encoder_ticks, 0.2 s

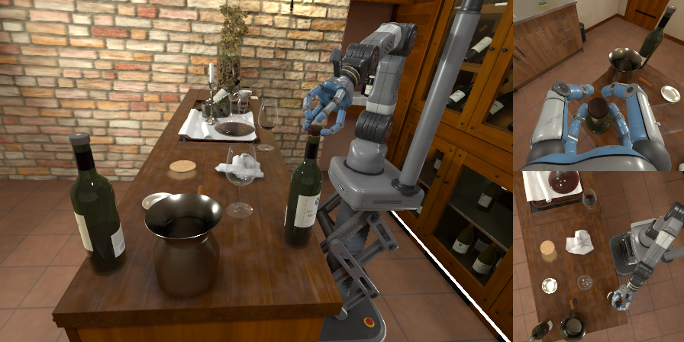R joints -45 -6 113 1 15 134, 350 334 1264, 60 61 -52, 24 -76 -61, 33, tips 0 -18 120, 15 0 119, 0 28 123, -29 0 123. Torso joints 283. Camera 537 888 1432, -11 -88 -46, -99 9 7
1535,1978,3331,2059,2215,3574,33,0,-18,120,15,0,119,0,28,123,-29,0,123,283

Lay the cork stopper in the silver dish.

1536,1973,3303,2061,2248,3572,18,0,-18,120,15,0,119,0,13,118,-14,0,118,283
